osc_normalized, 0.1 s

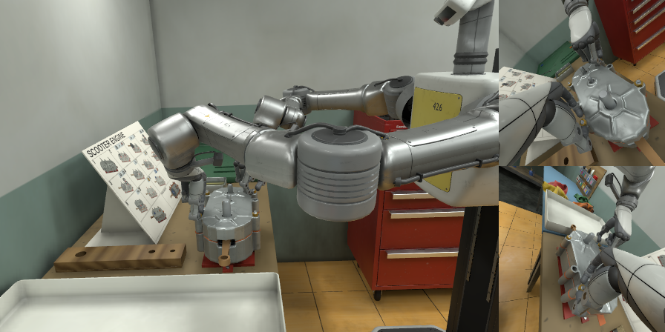R 553 -72 892, -1 -2 -100, 60 80 -2, 7, tips 17 35 122, 18 68 124, 7 47 73, -11 45 65. L 685 75 894, 0 3 -100, 2 100 3, 10, tips 17 -32 122, 18 -69 124, 7 -47 77, -11 -43 69. Base. Camera 546 822 1243, 2 -96 -30, -100 -1 -4

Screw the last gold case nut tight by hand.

[0.006, -0.002, 0.002, 0.003, -0.012, 0.278, 0.83, 0.003, -0.007, 0.000, 0.000, 0.000, 0.000, 0.000, 0.000, 0.012, 0.000, 0.000, 0.012, -0.005, 0.003, 0.000, -0.006, -0.007, 0.283, 0.82, 0.000, 0.000, 0.000, 0.000, 0.000, 0.000, 0.000, 0.000, 0.000, 0.000, 0.000, 0.000, 0.000, 0.000, 0.000]
